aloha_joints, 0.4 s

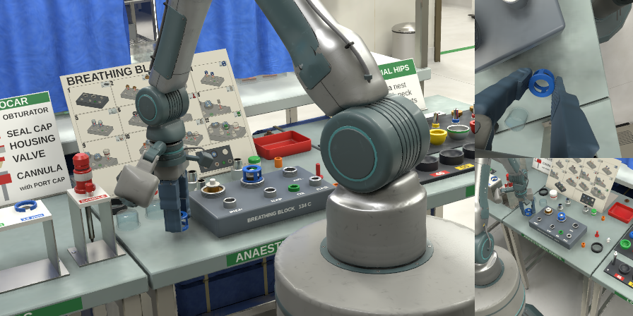R joints -28 33 120 0 26 -28, 437 217 35, 0 0 -100, -83 56 0, 39. Torso joints 161. Base. Camera -941 559 673, 89 -31 -34, -35 -93 -6
[-0.491, 0.582, 2.103, -0.003, 0.451, -0.482, 0.43, 0.161, 0.000, 0.000, 0.000]

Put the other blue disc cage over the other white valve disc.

[-0.399, 0.452, 2.064, -0.002, 0.622, -0.576, 0.38, 0.161, 0.000, 0.000, 0.000]
